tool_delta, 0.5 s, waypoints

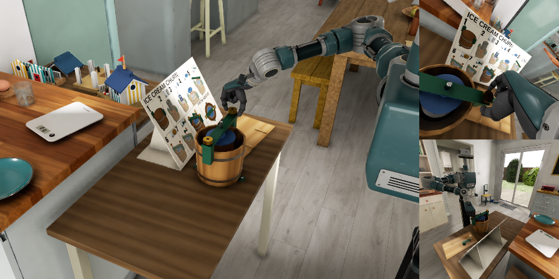R 90 688 1185, -1 100 -2, -77 0 64, 25, tips 14 19 124, 15 75 125, 6 43 74, -10 40 65, -21 39 58. Base. Camera 890, 1 56 83, 100 -2 0

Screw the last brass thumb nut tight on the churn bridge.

R485473497499499500499t500500500i500500500m500500500r500500501l500500501 B500500500
